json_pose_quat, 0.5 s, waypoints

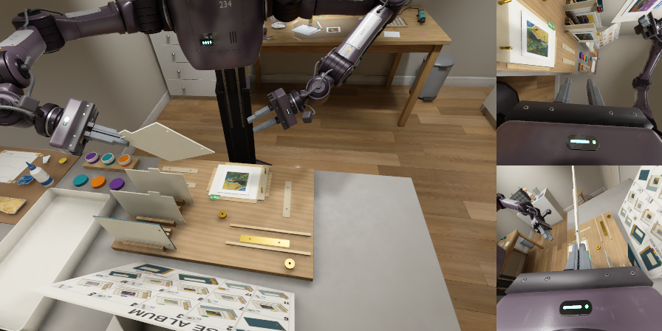R 563 -197 319, 3 89 -45, 89 -22 -39, 1. L 376 92 188, 17 -92 -36, -7 -38 92, 30. Base. Camera 984 96 663, -68 -4 -73, 2 100 -8
{"right": {"position": [0.563, -0.197, 0.319], "rotation": [0.441, -0.728, -0.440, -0.288], "gripper": 0.001}, "left": {"position": [0.376, 0.092, 0.188], "rotation": [0.558, 0.825, 0.016, 0.089], "gripper": 0.030}, "base": [0.000, 0.000, 0.000]}

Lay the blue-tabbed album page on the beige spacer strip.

{"right": {"position": [0.469, -0.114, 0.274], "rotation": [0.620, -0.747, -0.216, -0.108], "gripper": 0.000}, "left": {"position": [0.347, 0.090, 0.220], "rotation": [0.693, 0.717, 0.050, 0.058]}}
